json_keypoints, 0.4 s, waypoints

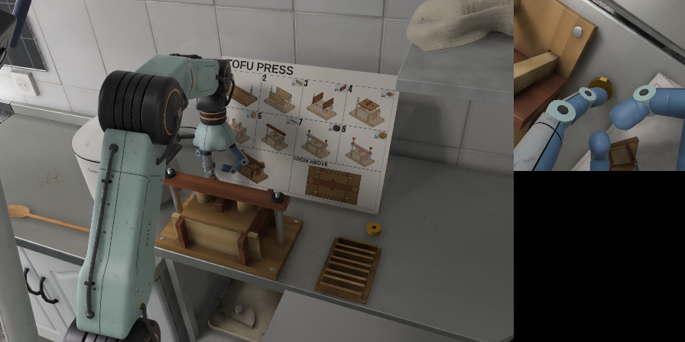R 409 217 41, -21 -8 -97, 93 28 -22, 10, tips 0 0 147, 17 10 108, -16 10 109. Base. Camera -167 -479 774, 56 54 -63, 64 -76 -9
{"arm": {"points": [434.2, 226.2, 158.3, 395.1, 212.6, 44.7, 422.7, 221.0, 38.0], "thumb": [0.0, 0.3, 147.0], "index": [16.7, 9.8, 108.0], "middle": [-16.1, 9.6, 108.5]}, "base": [0.0, 0.0, 0.000]}

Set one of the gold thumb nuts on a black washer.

{"arm": {"points": [433.8, 226.6, 147.9, 394.7, 213.0, 34.3, 422.4, 221.4, 27.6], "thumb": [0.0, -0.1, 146.6], "index": [16.8, 9.8, 107.9], "middle": [-16.2, 9.7, 108.4]}, "base": [-0.1, 0.2, 0.000]}
